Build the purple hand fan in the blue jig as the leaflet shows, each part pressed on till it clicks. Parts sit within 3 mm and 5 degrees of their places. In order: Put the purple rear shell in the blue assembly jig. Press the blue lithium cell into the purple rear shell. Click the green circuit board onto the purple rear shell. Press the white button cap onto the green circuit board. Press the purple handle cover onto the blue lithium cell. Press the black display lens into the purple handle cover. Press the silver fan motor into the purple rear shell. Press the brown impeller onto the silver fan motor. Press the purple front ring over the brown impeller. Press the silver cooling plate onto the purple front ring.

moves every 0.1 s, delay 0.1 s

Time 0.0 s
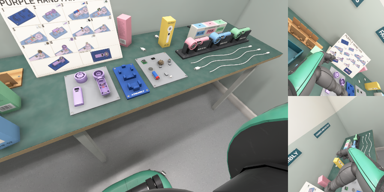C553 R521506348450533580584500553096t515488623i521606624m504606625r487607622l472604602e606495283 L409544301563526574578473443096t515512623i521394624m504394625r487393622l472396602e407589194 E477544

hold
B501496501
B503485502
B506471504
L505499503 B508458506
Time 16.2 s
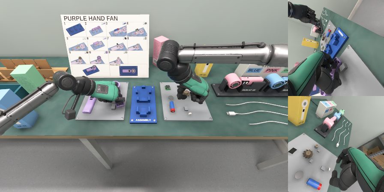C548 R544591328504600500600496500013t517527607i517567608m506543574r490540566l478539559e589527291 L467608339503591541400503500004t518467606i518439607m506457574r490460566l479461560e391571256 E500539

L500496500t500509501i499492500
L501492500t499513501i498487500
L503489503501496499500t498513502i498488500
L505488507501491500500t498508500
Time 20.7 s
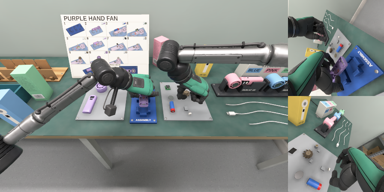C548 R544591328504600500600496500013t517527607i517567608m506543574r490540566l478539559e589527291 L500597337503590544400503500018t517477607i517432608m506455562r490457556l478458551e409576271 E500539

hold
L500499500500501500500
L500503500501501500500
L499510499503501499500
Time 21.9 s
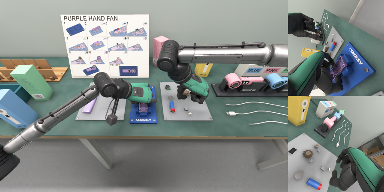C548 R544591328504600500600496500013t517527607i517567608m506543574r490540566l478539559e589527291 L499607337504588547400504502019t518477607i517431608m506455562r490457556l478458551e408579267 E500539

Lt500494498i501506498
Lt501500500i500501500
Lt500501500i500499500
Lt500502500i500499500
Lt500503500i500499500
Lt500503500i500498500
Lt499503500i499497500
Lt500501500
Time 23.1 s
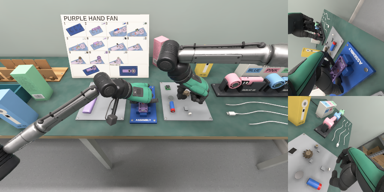C548 R544591328504600500600496500013t517527607i517567608m506543574r490540566l478539559e589527291 L499607337504588547400504502026t516482607i516425608m506456568r490459560l478460555e408580267 E500539

Lm500501505r500502504l501502503
Lm500501504
Ll500500502
L500494499r500499501
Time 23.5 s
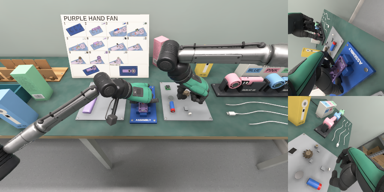C548 R544591328504600500600496500013t517527607i517567608m506543574r490540566l478539559e589527291 L499607337504588547400504502026t516482607i516424607m506457574r490461564l479462558e408579267 E500539

L500485499r500499501
R497501500 L491481500t500501500i500499500r500499501l500499501
R490505502e489494505 L474486501499501500500r500500501
R481509504e479490509 L458492502t500501500
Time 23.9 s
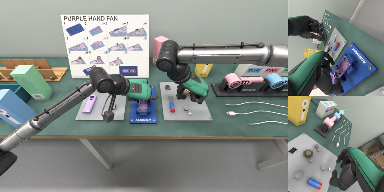C548 R542592329503600500600497500013t517527607i517567608m506543574r490540566l478539559e586526292 L494601337504588546400504502027t516482607i516423607m506456574r490460565l479461559e404577267 E500539

R473512506e468488512 L448497503498501500500
R473514506e467490511 L444499503497502500500
R480512505e474491507 L443499503497503500500
R489508502e483493504 L444499502497503500500
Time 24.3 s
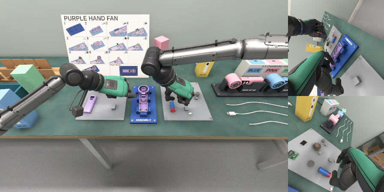C548 R532597331504600500600496500013t517527607i517567608m506543574r490540566l478539559e574522296 L471600338506590543400504505028t516483607i516423607m506456574r490460566l479461559e391570258 E500539

L444499503497502500500
R500500500 L446503502497502501500
L448507503
L458512502498501500500
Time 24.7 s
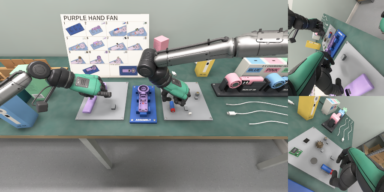C548 R530598332504600500600496500013t517527607i517567608m506543574r490540566l478539559e572520296 L447601339507591540400504507028t516483607i516423607m506457574r490460566l479461559e383563250 E500539

L474516501
L488514501
hold
L500501500
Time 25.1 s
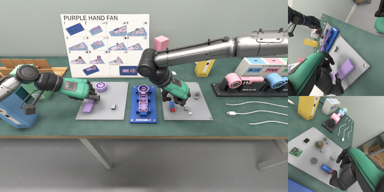C548 R531598332503600500600497500013t517527607i517567608m506543574r490540566l478539559e572520296 L440606339507592539400504508028t516483607i516423607m506456574r490460566l479461559e382563248 E500539

L501500499
hold
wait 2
R501500500
hold
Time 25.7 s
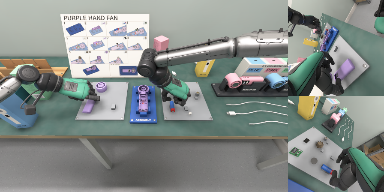C548 R531598332503600500600497500013t517527607i517567608m506543574r490540566l478539559e573520296 L440607339507592539400504508028t516483607i516423607m506457574r490460566l479461559e382563248 E500539

hold
hold
R500506500
R500513501500501500500
R501518502
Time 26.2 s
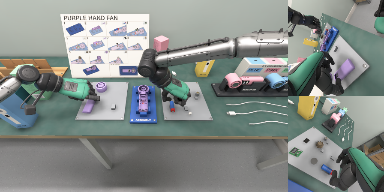C548 R531600332503600500600497500013t517527607i517567608m506543574r490540566l478539559e572522296 L440607339507592539400504508028t516483607i516423607m506457574r490460566l479461559e382563248 E500539

R501521502
R500519501499500500500
R500514500t500503500i500497500
R500508500t500505500i500495500
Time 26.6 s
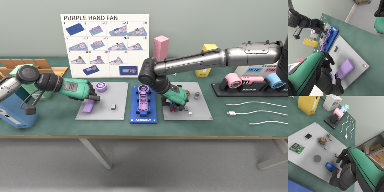C548 R531608332504600499600496499013t517527607i517567608m506543574r490540566l478539559e570527297 L440607339507592539400504508028t516483607i516423607m506456574r490460566l479461559e382563248 E500539

R500504499
Ri500495500
R500500500t500502500i501495500
Ri501495500
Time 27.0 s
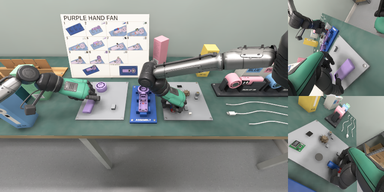C548 R531609332504600499600496499005t517532607i518561608m506543574r490540566l478539559e570527297 L440607339507592539400504508028t516483607i516423607m506457574r490460566l479461559e382563248 E500539

Rt500498499i500499499
Rt501502498i501496497m500500499r500501499
Rt501506497i501493496m500500497r500500497l501500498
Rt501508496i502491495
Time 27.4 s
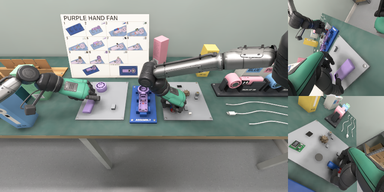C548 R531609332504600499600496499005t518532606i518560608m506543574r490540565l478539559e570527297 L440607339507592539400504508028t516483607i516423607m506456574r490460566l479461559e382563248 E500539

Rm500500497r500500497l501501497
Rt501509495i502490495m500500497r500500497
R500495500m500500497r500500497l500500498
R500489500t500509496m500500497r500500497l500500498
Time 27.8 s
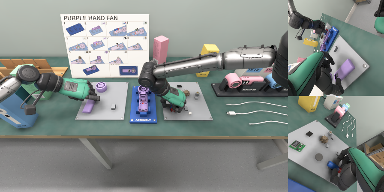C548 R531609332504600499600496499005t518532606i519560608m506544569r490540562l479540556e570527297 L440607339507592539400504508028t516483607i516423607m506457574r490460566l479461559e382563248 E500539

R498480500500498499500e501486498
R494473499500493499500t500509495m500500497r500501497l500501498
R486477499501481500500
R480487499500470501500m500500497l500501498
